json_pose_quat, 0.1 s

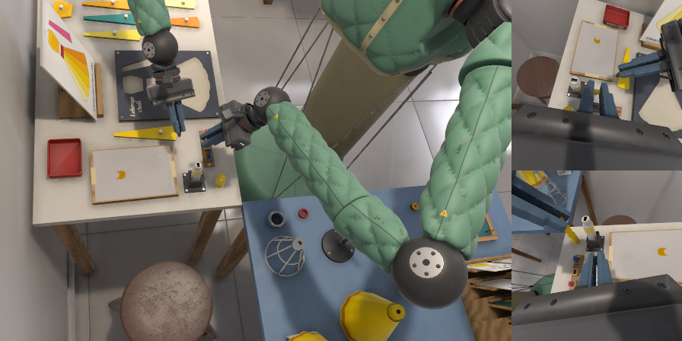R 602 -110 139, 19 74 -64, 97 -26 -1, 5. L 577 -29 172, 57 -32 -75, -49 -87 0, 11. Camera 986 332 1171, -41 -20 -89, -76 61 22
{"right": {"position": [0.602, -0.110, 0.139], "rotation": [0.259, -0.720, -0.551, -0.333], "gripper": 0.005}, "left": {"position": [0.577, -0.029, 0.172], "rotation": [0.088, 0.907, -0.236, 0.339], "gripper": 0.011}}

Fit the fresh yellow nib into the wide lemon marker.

{"right": {"gripper": 0.000}, "left": {"position": [0.602, -0.012, 0.178], "rotation": [0.087, 0.908, -0.233, 0.339], "gripper": 0.000}}
